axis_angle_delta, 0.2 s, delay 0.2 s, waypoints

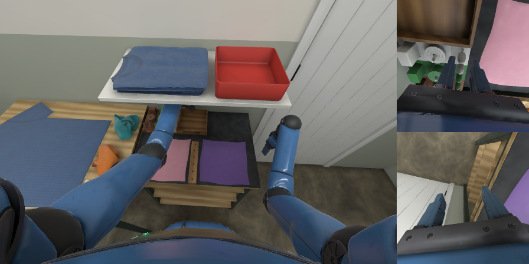R 535 -358 53, 0 0 -100, -41 91 0, 70. L 665 173 93, 2 19 -98, -100 8 0, 30. Head 3 54. Camera 103 4 794, 58 3 -81, 5 -100 0

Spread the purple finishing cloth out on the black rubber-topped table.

right position: 1.5 3.0 0.3; rotation: 0.00 0.00 1.00 17.0; gripper: 6.0
left position: -1.6 -3.8 0.0; rotation: 0.34 0.06 -0.94 0.9; gripper: 3.3
head: 0.1 0.0
